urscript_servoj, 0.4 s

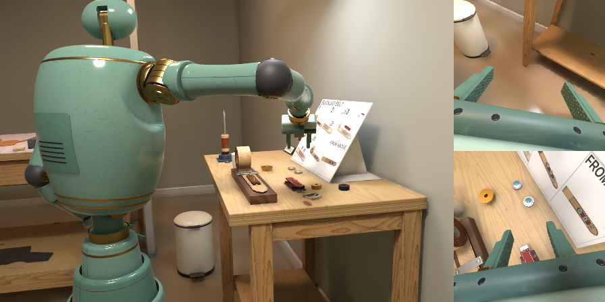R joints 58 90 -63 107 -100 51 -25, 481 -444 989, 54 25 -80, 43 -90 0, 54. L joints -22 4 0 75 134 -20 -137, 295 226 599, 81 -22 -54, -33 -94 -12, 110. Torso joints 337. Base. Camera -703 -976 1201, 80 57 -17, 57 -82 -4
servoj([1.0184, 1.5739, -1.0927, 1.8731, -1.7396, 0.8817, -0.4333]) # right
rq_move(130) # right
servoj([-0.3863, 0.0686, 0.0080, 1.3146, 2.3381, -0.3569, -2.3956]) # left
rq_move(0) # left
set_torso([0.337])
set_base([0.000, 0.000, 0.0000])

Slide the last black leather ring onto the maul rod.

servoj([0.9239, 1.6727, -1.1936, 1.6993, -1.4469, 0.6697, -0.6148]) # right
servoj([-0.3864, 0.0683, 0.0079, 1.3151, 2.3375, -0.3558, -2.3959]) # left
set_base([0.000, 0.000, -0.0002])
